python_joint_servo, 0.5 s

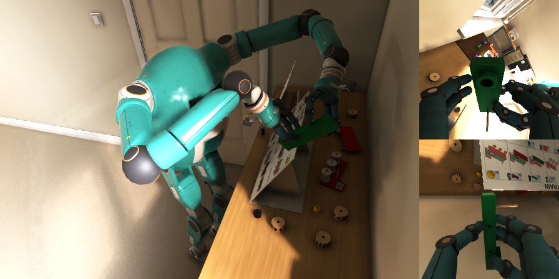R joints 88 55 -46 113 -99 75 136, 491 -25 373, 42 49 -76, -58 79 19, 16, tips 0 -16 145, 12 17 146, -12 16 147. L joints 103 68 -83 98 -34 31 -82, 538 19 394, 24 -87 -44, -43 -50 75, 59, tips 0 39 145, 12 -38 147, -12 -38 147. Torso joints 475. Base. Camera 812 -636 907, -58 52 -62, 73 67 -11
right.servo_j([1.543, 0.964, -0.811, 1.981, -1.725, 1.303, 2.371])
right.gripper.move(0.016)
right.move_thumb(0.000, -0.016, 0.145)
right.move_index(0.012, 0.017, 0.146)
right.move_middle(-0.012, 0.016, 0.147)
left.servo_j([1.797, 1.178, -1.440, 1.716, -0.590, 0.540, -1.426])
left.gripper.move(0.059)
left.move_thumb(0.000, 0.039, 0.145)
left.move_index(0.012, -0.038, 0.147)
left.move_middle(-0.012, -0.038, 0.147)
torso.move(0.475)
base.move(0.000, 0.000, 0.000)

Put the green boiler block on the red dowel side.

right.servo_j([1.539, 0.968, -0.809, 1.982, -1.724, 1.301, 2.368])
right.gripper.move(0.001)
right.move_thumb(0.000, 0.011, 0.131)
right.move_index(0.012, -0.003, 0.138)
right.move_middle(-0.012, -0.007, 0.136)
left.servo_j([1.960, 1.314, -1.523, 1.789, -0.733, 0.682, -1.257])
left.gripper.move(0.060)
left.move_middle(-0.012, -0.039, 0.147)
